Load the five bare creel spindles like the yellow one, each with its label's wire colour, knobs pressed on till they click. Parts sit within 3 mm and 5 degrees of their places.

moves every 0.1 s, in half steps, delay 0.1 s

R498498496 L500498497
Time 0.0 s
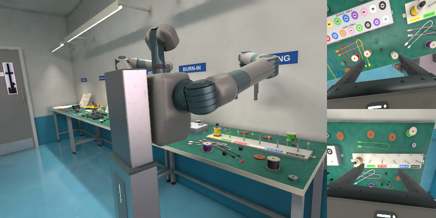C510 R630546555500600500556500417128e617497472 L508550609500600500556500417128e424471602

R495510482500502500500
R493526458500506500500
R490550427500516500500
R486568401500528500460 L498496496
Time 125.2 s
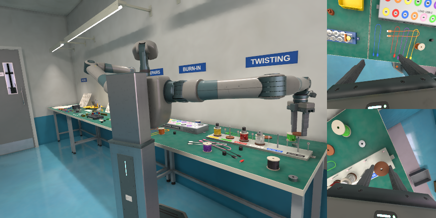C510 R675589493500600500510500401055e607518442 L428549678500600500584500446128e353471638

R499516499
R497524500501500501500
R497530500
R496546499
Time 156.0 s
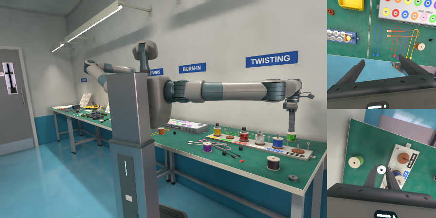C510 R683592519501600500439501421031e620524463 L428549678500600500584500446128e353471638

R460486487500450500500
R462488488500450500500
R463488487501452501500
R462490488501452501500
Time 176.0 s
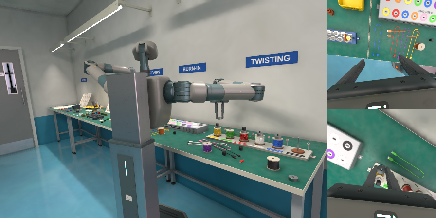C510 R602586601500600501588500453032e629531520 L427550678500600500584500446128e353472638

R526502354
R525504361499504501500
R520510386
R514512416
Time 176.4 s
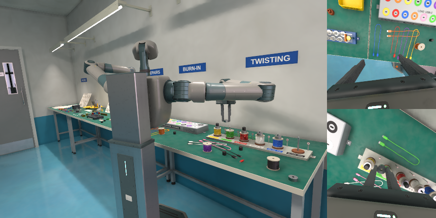C510 R607587578500600501587500450032e629528496 L427550678500600500584500446128e353471638

R507510452
hold
R500500492
hold
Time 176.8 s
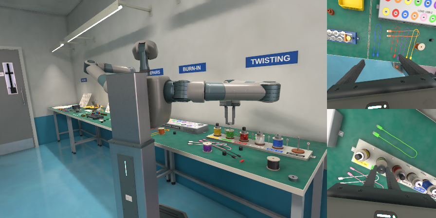C510 R609589567500600500586500450032e627527485 L427550678500600500584500446128e353471638

hold
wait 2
R497498500
hold
hold
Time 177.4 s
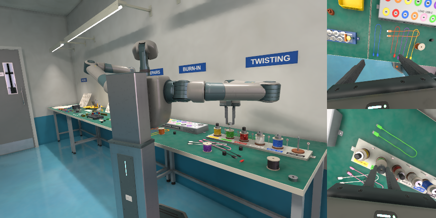C510 R609589567500600500586500450032e627527484 L427550678500600500584500446128e353471638

hold
hold
R499506499
R499516501
R499524501
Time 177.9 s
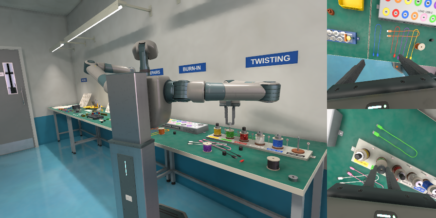C510 R608589567500600500586500450032e627528484 L427550678500600500584500446128e353471638

R499528501
R499532499
R499536499
R499534499
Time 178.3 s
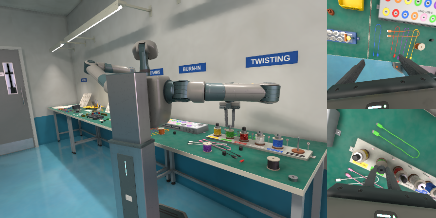C510 R608594568500600500586500450032e627529485 L427550678500600500584500446128e353471638

R499526499
R499514499
R499506499
hold
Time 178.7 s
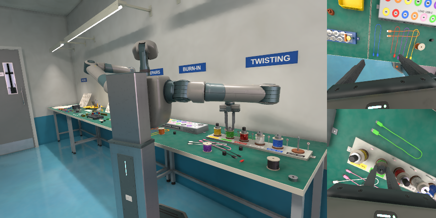C510 R608598568500600500586500450032e627530485 L427550678500600500584500446128e353471638

hold
R499500499500500500514
hold
hold
hold
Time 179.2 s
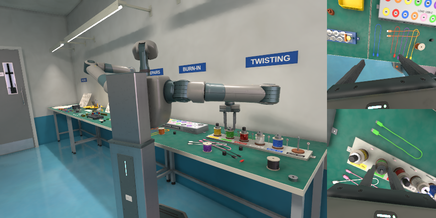C510 R608599568500600500586500450046e627531485 L427550678500600500584500446128e353471638

R499494499
R499470499
R494440500
R473418513
R447414530500502500500e513478559
